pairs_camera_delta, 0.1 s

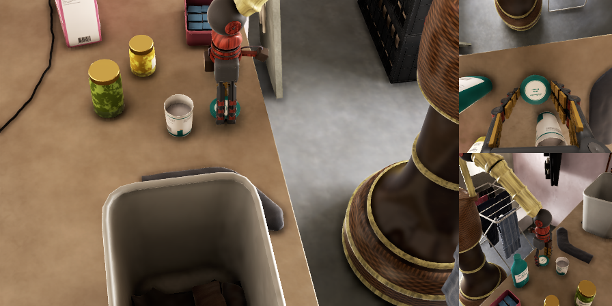R -12 -115 1800, -3 61 79, 8 79 -61, 73. Camera 2343, 3 -61 -79

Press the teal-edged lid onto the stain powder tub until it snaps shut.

position x=-5 y=-32 z=-45 rotation rx=+0.0 ry=+0.1 rz=-0.1 grip=-6
